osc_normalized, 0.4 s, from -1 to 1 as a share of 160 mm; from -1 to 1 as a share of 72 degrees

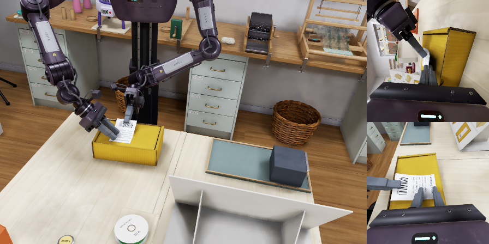R 601 -87 91, 16 73 -67, 98 -19 2, 24. L 526 -48 96, 91 -16 -37, -37 7 -93, 0. Base. Camera 1527 48 804, -81 10 -57, 7 99 8

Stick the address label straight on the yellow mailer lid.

[-0.004, 0.002, -0.057, 0.002, 0.000, 0.002, 0.57, -0.001, 0.000, -0.004, 0.000, 0.000, 0.000, 0.99, 0.000, 0.000, 0.000]
